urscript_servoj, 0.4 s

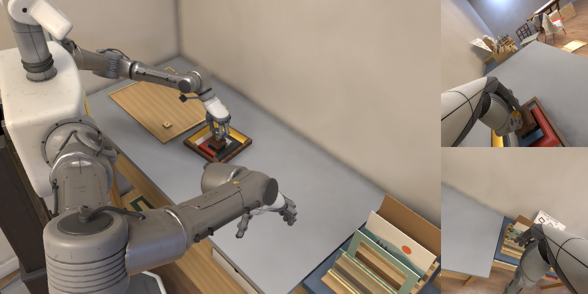R joints 46 121 -57 129 -96 37 -142, 428 -419 377, 0 0 -100, 100 0 0, 104, tips 9 -10 133, 25 112 135, 6 113 135, -11 113 131. L joints 29 46 -43 106 67 -56 -22, 585 178 101, 1 -3 -100, -39 92 -3, 11, tips 16 -35 134, 26 -62 135, 7 -64 135, -11 -46 60. Torso joints 916. Base. Camera 81 -916 1194, 31 65 -69, 91 -42 1
servoj([0.8032, 2.1104, -0.9902, 2.2544, -1.6800, 0.6376, -2.4714]) # right
rq_move(0) # right
set_thumb([0.009, -0.010, 0.133]) # right
set_index([0.025, 0.112, 0.135]) # right
set_middle([0.006, 0.113, 0.135]) # right
set_ring([-0.011, 0.113, 0.131]) # right
servoj([0.5066, 0.8055, -0.7473, 1.8515, 1.1649, -0.9852, -0.3810]) # left
rq_move(227) # left
set_thumb([0.016, -0.035, 0.134]) # left
set_index([0.026, -0.062, 0.135]) # left
set_middle([0.007, -0.064, 0.135]) # left
set_ring([-0.011, -0.046, 0.060]) # left
set_torso([0.916])
set_base([0.000, 0.000, 0.0000])

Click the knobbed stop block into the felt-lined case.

set_middle([0.007, 0.113, 0.135]) # right
servoj([0.5053, 0.8093, -0.7455, 1.8519, 1.1689, -0.9846, -0.3843]) # left
rq_move(255) # left
set_thumb([0.016, -0.050, 0.130]) # left
set_index([0.024, -0.055, 0.133]) # left
set_middle([0.006, -0.056, 0.132]) # left
set_ring([-0.011, -0.045, 0.061]) # left
set_base([0.000, 0.000, -0.0004])
